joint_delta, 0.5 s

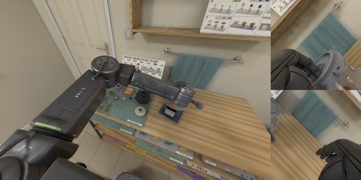R joints 26 109 -4 119 99 -68 29, 419 -385 382, 0 0 -100, 100 0 0, 81, tips 13 -10 103, 18 89 104, 3 90 105, -11 90 102, -24 88 86. L joints 99 7 -104 98 33 -74 94, 567 -107 250, 42 -4 -91, -88 20 -42, 12, tips 13 -28 104, 20 -52 105, 6 -53 106, -9 -36 47, -18 -35 42. Torso joints 713. Base. Head 18 42. Camera 133 23 610, 71 23 -67, 31 -95 0

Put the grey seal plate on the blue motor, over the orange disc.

R501500499500500500500500 L485492493498483478522488t503483494i499509497m499509496r500500500l500500500 B500500500
